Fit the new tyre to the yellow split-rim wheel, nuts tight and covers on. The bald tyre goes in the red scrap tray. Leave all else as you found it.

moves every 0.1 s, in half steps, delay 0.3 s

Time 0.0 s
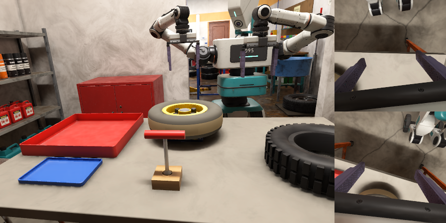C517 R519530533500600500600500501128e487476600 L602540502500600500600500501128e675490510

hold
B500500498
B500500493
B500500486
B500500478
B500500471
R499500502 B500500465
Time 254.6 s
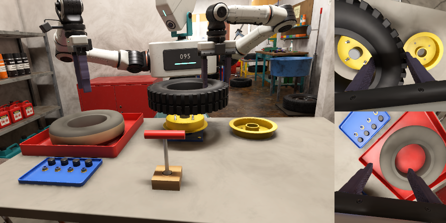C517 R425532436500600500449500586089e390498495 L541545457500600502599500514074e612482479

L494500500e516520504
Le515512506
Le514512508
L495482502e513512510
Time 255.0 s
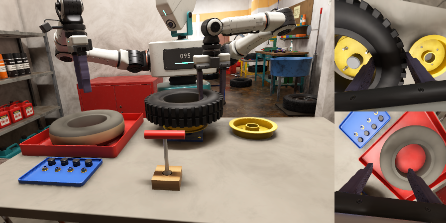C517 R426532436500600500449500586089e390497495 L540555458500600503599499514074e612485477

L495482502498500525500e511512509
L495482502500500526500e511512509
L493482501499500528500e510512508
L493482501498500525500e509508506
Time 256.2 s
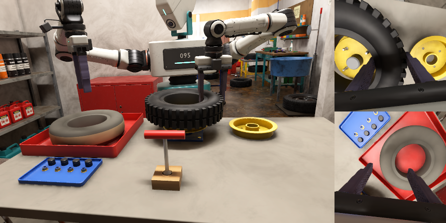C517 R425532436500600500449500586089e390497495 L540555458496600505599503514074e615485478

L496484494491500516500
L495484496493500517500
L495486496493500517500
L494484498494500519500
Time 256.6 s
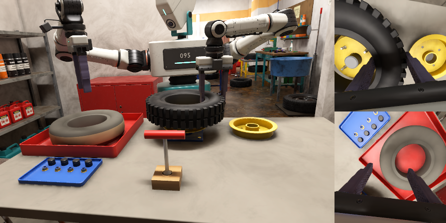C517 R425533436500600500449500586089e390497495 L541556457498600503599502515074e614485478

hold
hold
hold
hold
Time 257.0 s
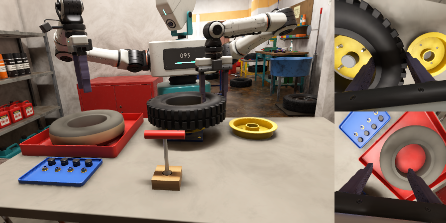C517 R425532436500600500449500586089e390497495 L542557456500600500599500514074e614484478

hold
L489482500
L485480500
L482480501
hold
L491480501
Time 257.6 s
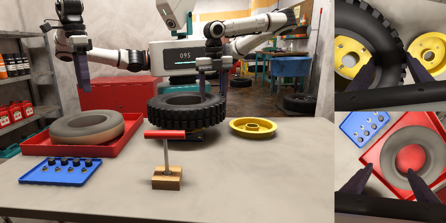C517 R425532436500600500449500586089e390497495 L542557456500600500599500514074e614484478

hold
hold
L491486501
L491490501
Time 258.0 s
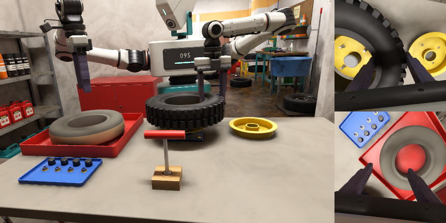C517 R425532436500600500449500586089e390497495 L541556456500600500599500514074e613484477

L491496501
L491500501
L490502503
L490502503
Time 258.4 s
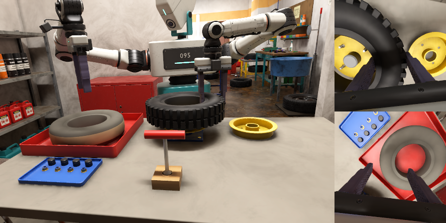C517 R425532436500600500449500586089e390497495 L541557456500600500599500514074e613484477

L491504501
L491502501
L491502501
L491500501e493502495
